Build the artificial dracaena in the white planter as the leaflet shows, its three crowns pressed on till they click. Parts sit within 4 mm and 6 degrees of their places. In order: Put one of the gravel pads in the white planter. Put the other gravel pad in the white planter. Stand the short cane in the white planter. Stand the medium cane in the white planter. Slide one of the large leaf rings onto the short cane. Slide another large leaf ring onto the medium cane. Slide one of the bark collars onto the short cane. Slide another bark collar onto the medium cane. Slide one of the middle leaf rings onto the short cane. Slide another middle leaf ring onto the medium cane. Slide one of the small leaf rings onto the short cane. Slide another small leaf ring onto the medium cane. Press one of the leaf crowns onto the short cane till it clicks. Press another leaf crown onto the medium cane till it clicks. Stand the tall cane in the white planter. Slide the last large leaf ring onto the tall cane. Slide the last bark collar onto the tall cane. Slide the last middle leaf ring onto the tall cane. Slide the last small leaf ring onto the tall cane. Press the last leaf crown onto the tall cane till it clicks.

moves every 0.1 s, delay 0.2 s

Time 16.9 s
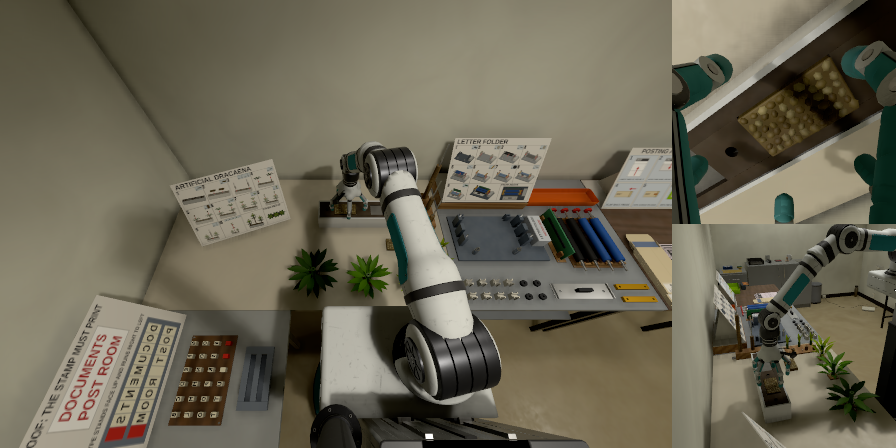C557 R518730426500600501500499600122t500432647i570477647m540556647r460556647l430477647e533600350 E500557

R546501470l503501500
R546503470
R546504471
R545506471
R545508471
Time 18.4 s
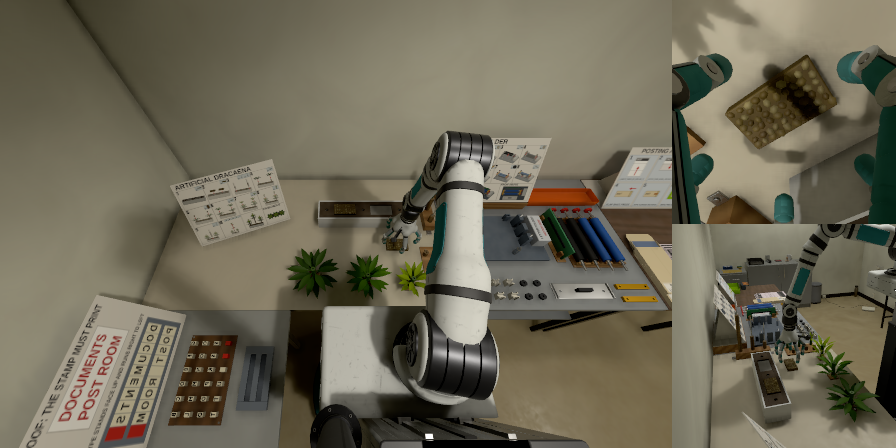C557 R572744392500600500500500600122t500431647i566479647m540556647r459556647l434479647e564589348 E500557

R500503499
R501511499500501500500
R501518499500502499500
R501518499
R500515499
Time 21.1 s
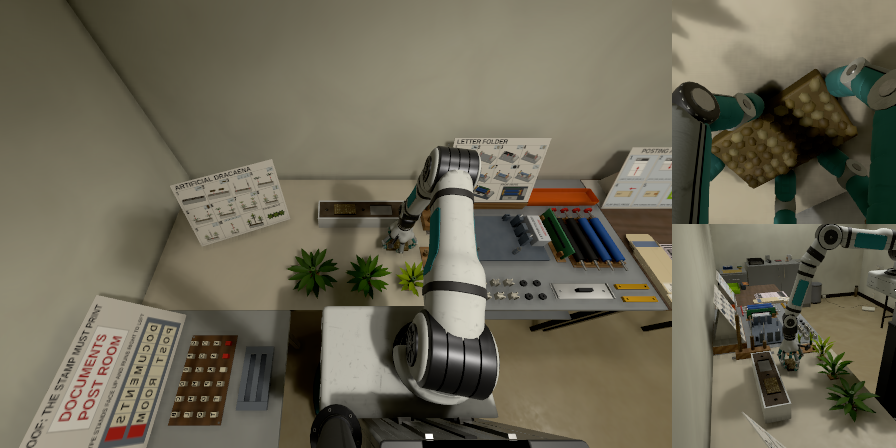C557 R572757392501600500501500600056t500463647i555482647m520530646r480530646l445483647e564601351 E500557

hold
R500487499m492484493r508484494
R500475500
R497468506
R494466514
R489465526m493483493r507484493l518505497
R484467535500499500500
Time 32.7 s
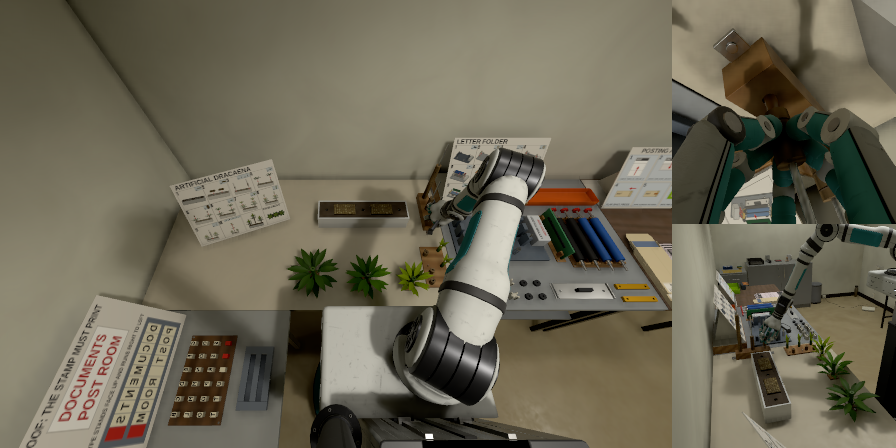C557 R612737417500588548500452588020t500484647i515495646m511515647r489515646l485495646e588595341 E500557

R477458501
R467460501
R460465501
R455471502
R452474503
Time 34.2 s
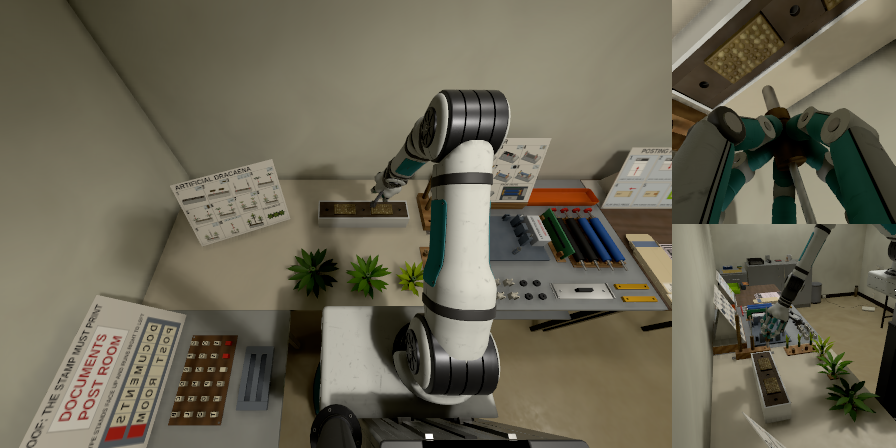C557 R547699423500587548500452587020t500484646i515495646m511515647r489515646l485496646e550561334 E500557

R448504502m486483487
R448507503
R449510503
R450513503
R452518503
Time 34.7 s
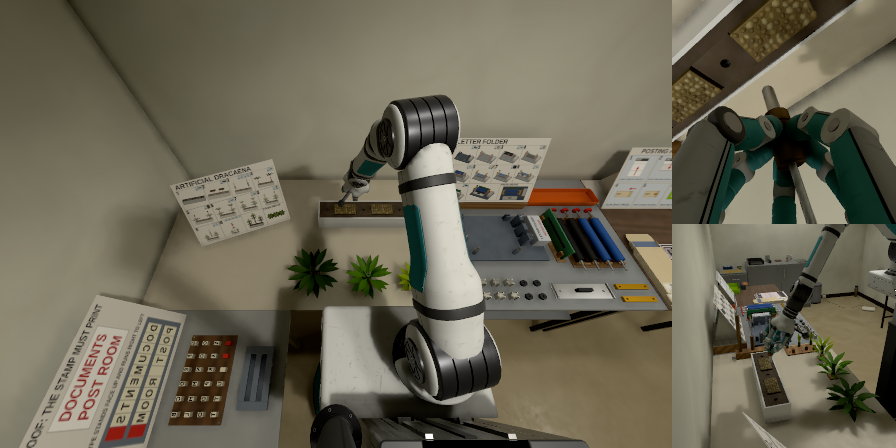C557 R518702425500588548500452588020t500484646i515495646m511515647r489515646l485496646e534564335 E500557

R455523503
R461529502
R469533501
R483531500
R495525500
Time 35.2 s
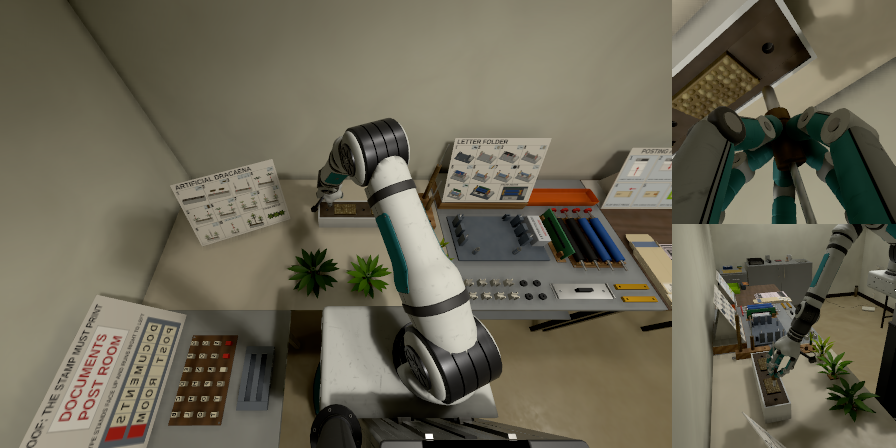C557 R494715427500588548500452588020t500484646i515495646m511515647r489515646l485496646e520577338 E500557

R500513499
R501503499
hold
hold
hold
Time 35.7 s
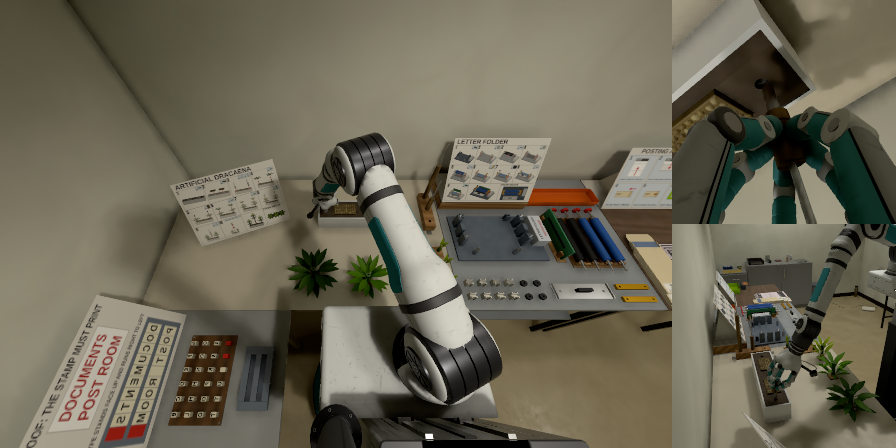C557 R491724427500588548500452588020t500484646i515495646m511515647r489515646l485496646e516586341 E500557

hold
R502499498
R503499498
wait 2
Rr514485488l514504492
hold
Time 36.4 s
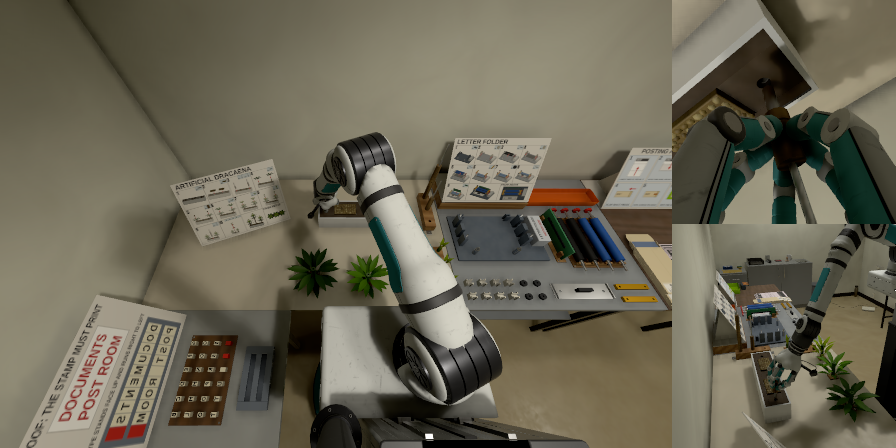C557 R492724427500588548500452588020t500484646i515495646m511515647r489515646l485495646e516586341 E500557

R501501498
R501503498
R501504498
R501505498
R501508498
R501509498
R501506499
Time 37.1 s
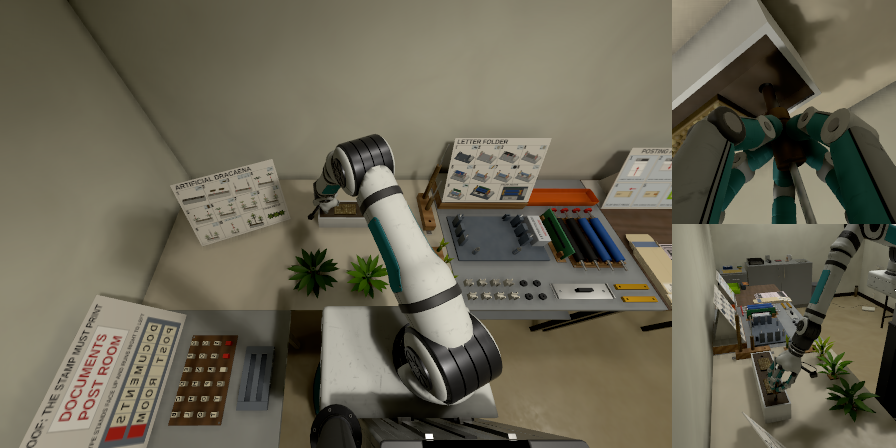C557 R492726426500588548500452588020t500484646i515495646m511515647r489515646l485495646e516588342 E500557

R501501499500500500500
hold
hold
R501504499
R501510499
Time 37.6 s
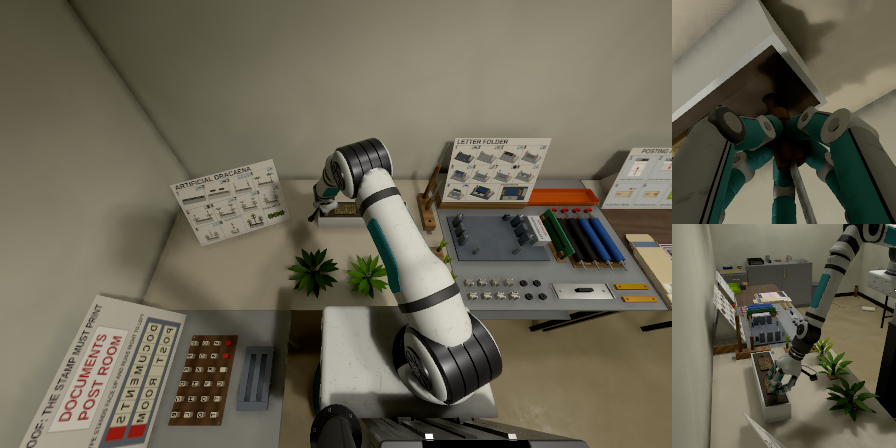C557 R492729426500588548500452588020t500484646i515495646m511515647r489515646l485495646e515590342 E500557

R501511498
R501508499
R501504498
R501502498t500509495i487504492m488487490r511489491l511503494
Rt500503499i495501498m496495498r504496498l504501499
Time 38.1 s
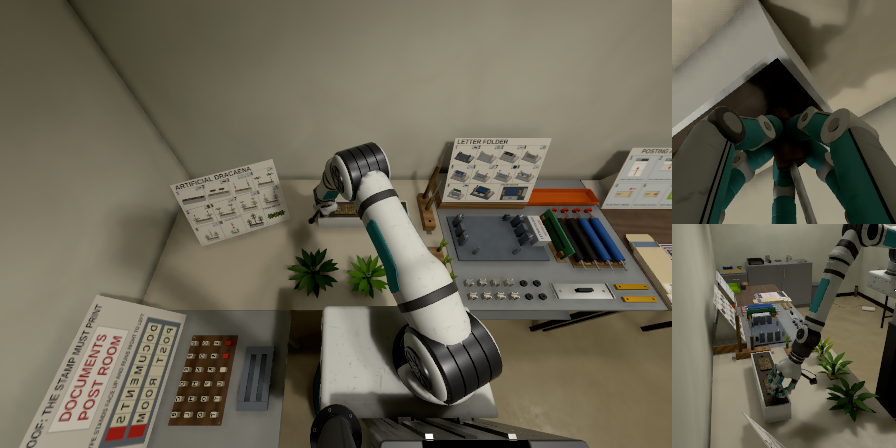C557 R492734426500588548500452588020t500484646i515495646m511515647r489515646l485495646e515594343 E500557

R501500499t500499500i501500500m501500500r500501500l499500500
hold
Rt500499499m500500499r500500499
Ri500500499m500500499r500500499l499500499
Rt500497500i503499500m501502500r499502500l497499500
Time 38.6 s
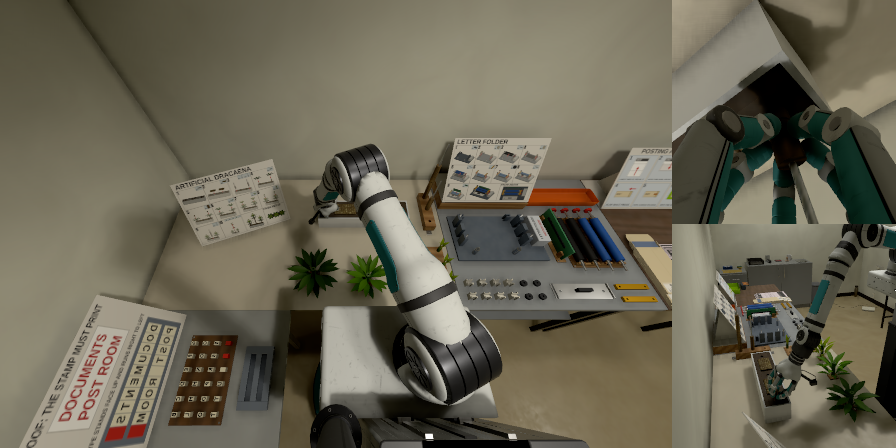C557 R492734427500588548500452588024t500482647i517495647m513517648r488517647l483495646e515595344 E500557

Rt500492500i507497500m503505499r496505500l493497500
Rt500489500i510496500m505507499r494508500l490496501
Rt500492500i508497500m504505499r496506500
Rm502503500r498503500
hold
Rr500499500
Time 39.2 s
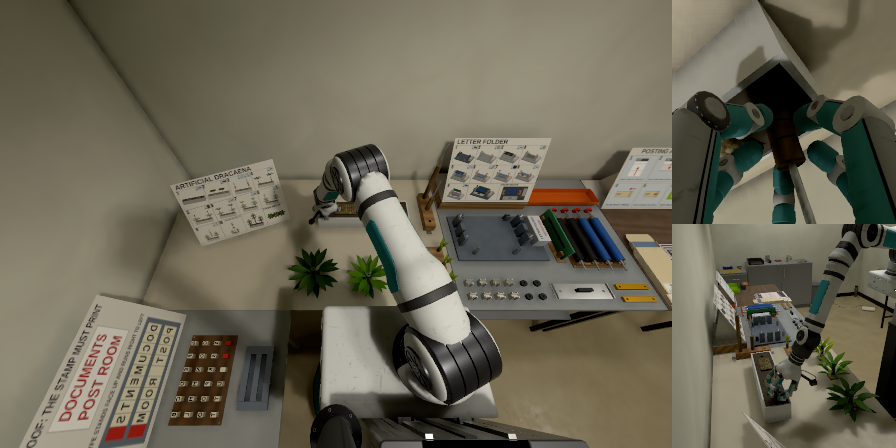C557 R492734427500588548500452588041t500472646i526492646m517523646r483523647l475492646e515595344 E500557

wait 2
R501488494
R501475489
R501463485
R502458482t500498500i502499500m501502500r499502500l498499500
R502461483
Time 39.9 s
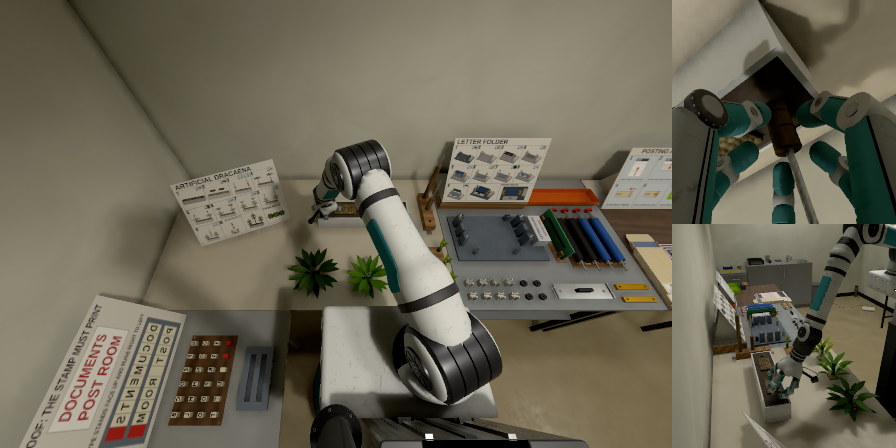C557 R492730425500588548500452588042t500471646i528491646m517523647r483523647l473491647e515590342 E500557

R505470484t500499500
R515478484
R526483482
R537486480
R544487480
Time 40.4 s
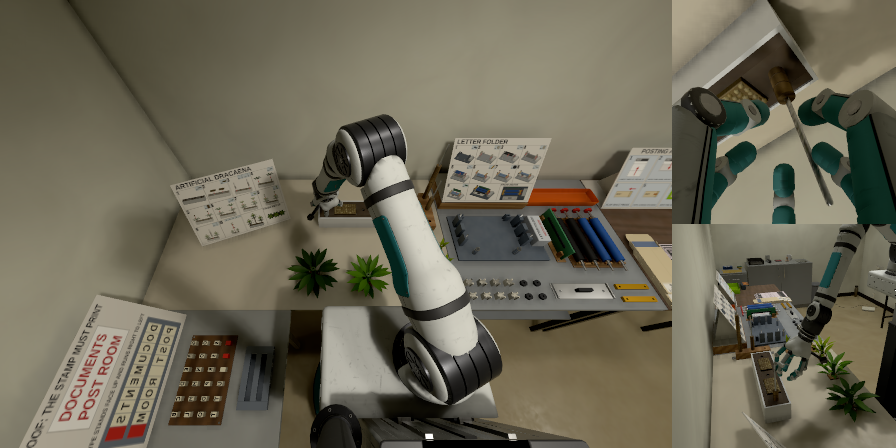C557 R496711416500587548500452587046t500469646i529490646m518525647r482525647l471490647e520569334 E500557

R548489482
R549491483
R550492485
R552493488
R554494490
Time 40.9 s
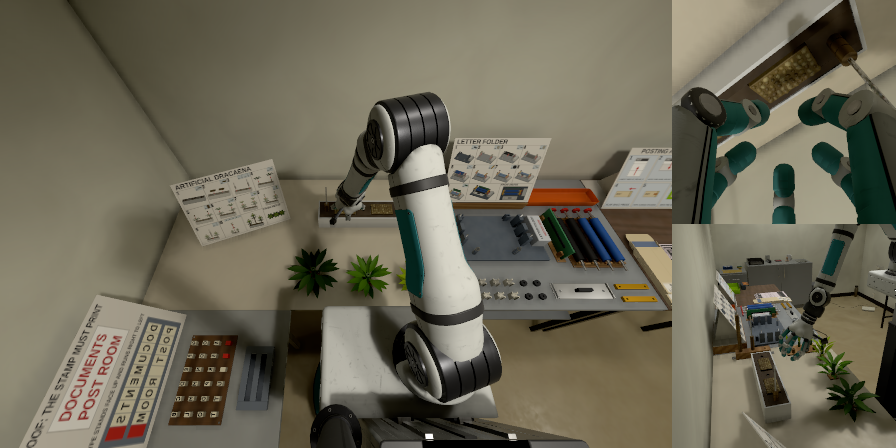C557 R516705408500588548500452588046t500469646i529490646m518525647r482525647l471490647e530560331 E500557

R554494492
R554494495
R554494498
R553495500
R551496502
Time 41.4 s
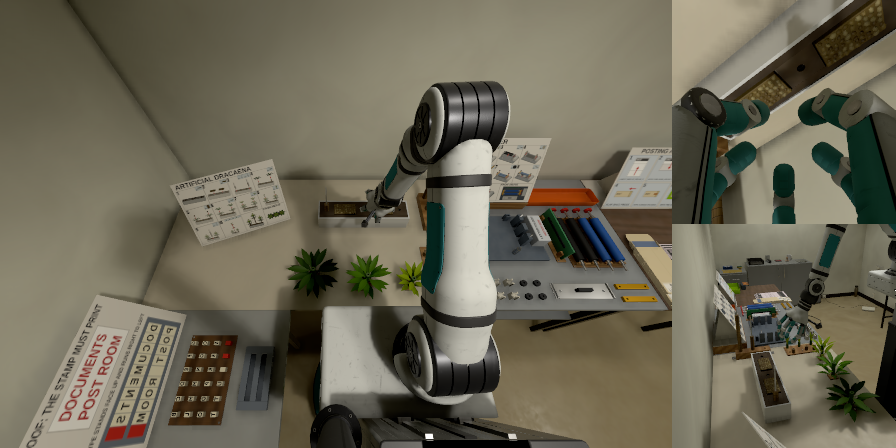C557 R544702404500588548500452588046t500469646i529490646m518525647r482525647l471490647e546555329 E500557

R548497504
R545498505
R543498507
R542498509
R541499510
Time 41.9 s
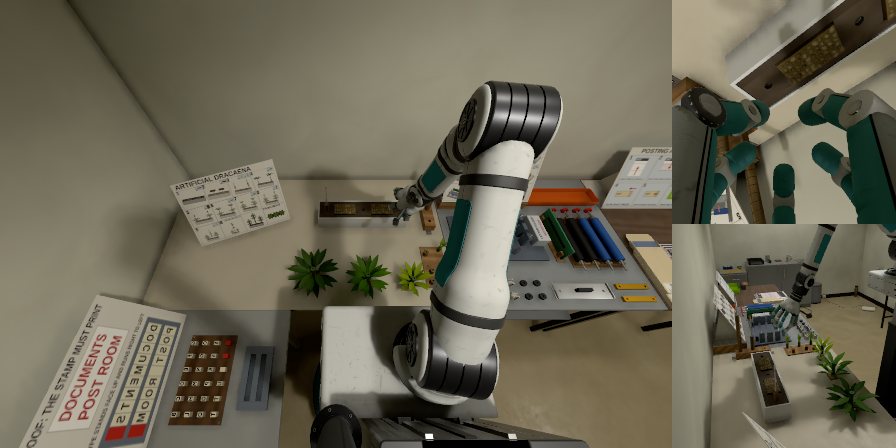C557 R570701405500588548500452588046t500469646i529490646m518525647r482525647l471490647e561555328 E500557

R542501512
R543502515
R543504518
R543508521
R541513523501500499500
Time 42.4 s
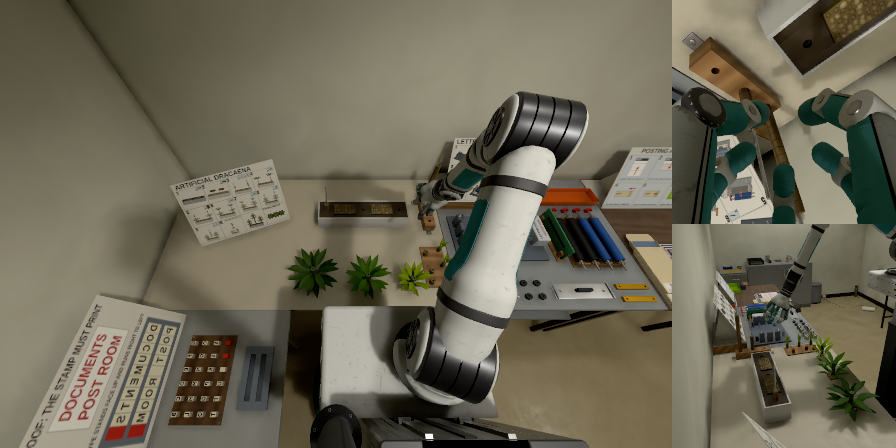C557 R593701412500588548500452588046t500469646i529490646m518525647r482525647l471490647e573561330 E500557

R534519524
R523523522
R511524516
R502519509
R499509503
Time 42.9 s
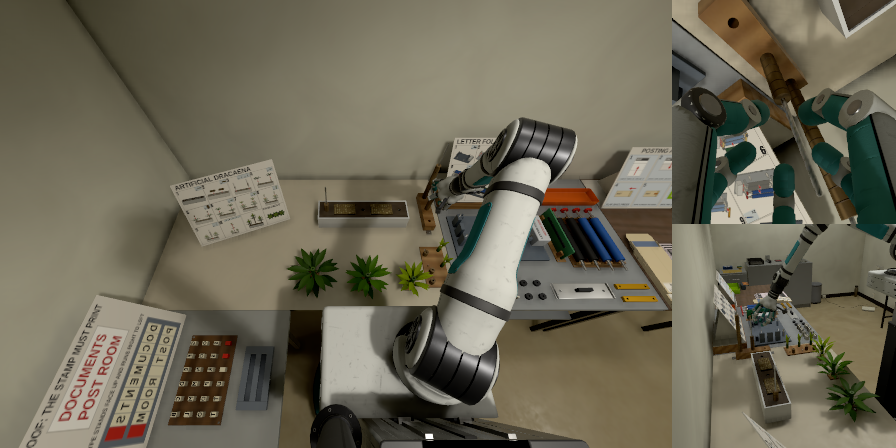C557 R612710424500587548500452587046t500469646i529490646m518525647r482525647l471490647e583576336 E500557

R499501500
hold
hold
hold
hold
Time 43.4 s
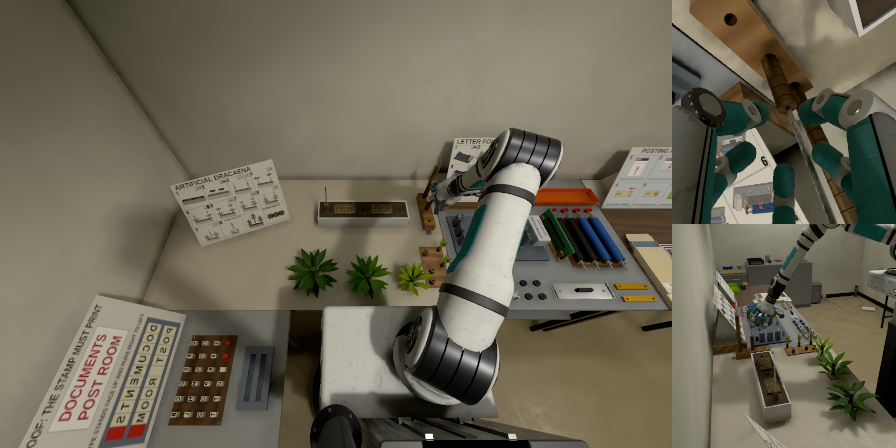C557 R612716427500587549499451587046t500469646i529490646m518525647r482525647l471490647e584582338 E500557

R498499500
hold
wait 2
R499506502500500501500
R499514506
R499524511
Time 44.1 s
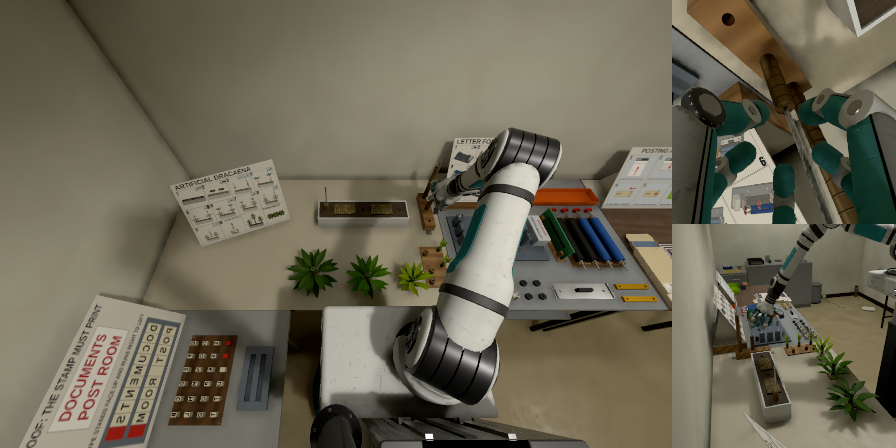C557 R612716427500587549499451587046t500469646i529490646m518525647r482525647l471490647e584582338 E500557

R500529514
R500530512
R500527509
R499522505
R499516502
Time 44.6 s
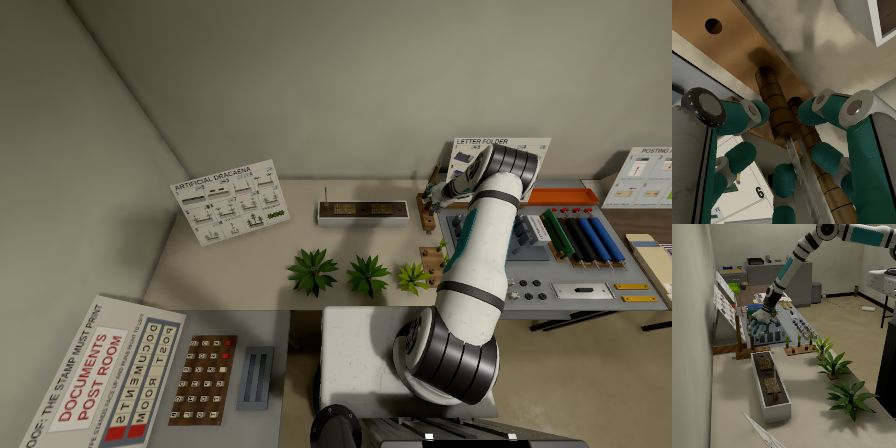C557 R612730433499588548500452588046t500469646i529490646m518525647r482525647l471490647e585598343 E500557

R500508500
hold
hold
R500498499t500501500i499501500m499498500r501498500l502501500
Rt500505500i495502500m497496500r503496500l505502500
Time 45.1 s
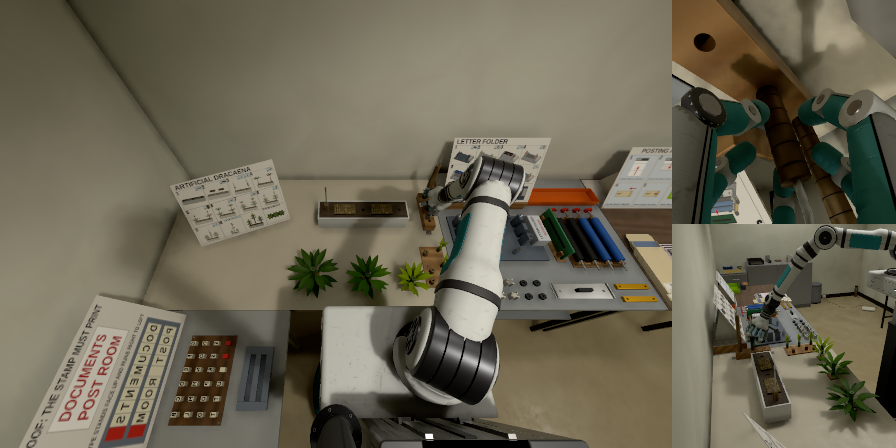C557 R612736435499587549500451587046t500469646i529490646m518525647r482525647l471490647e585603344 E500557

Rt500508500i492503500m495493500r505493500l508503500
Rt500510500i490503500m494491500r506491500l510503500
Rt500511500i489503500m493491500r507491500l511504500
Rt500510500i490503500l506502500
Rt500503500i495502499m498497499r501499499l506502499
